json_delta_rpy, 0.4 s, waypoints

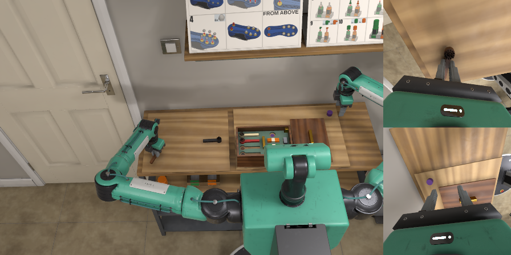R 633 -330 157, 0 0 -100, -100 2 0, 53. L 507 541 36, 0 0 -100, -45 -89 1, 11. Base. Camera -534 214 1637, 59 8 -80, 1 -100 -9

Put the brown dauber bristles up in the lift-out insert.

{"right": {"position": {"x": 0.2, "y": -0.9, "z": -0.7}}, "left": {"position": {"x": 0.2, "y": -30.0, "z": 40.0}, "rotation": {"roll": 0.1, "pitch": 0.0, "yaw": 7.5}, "grip": 0.00}}
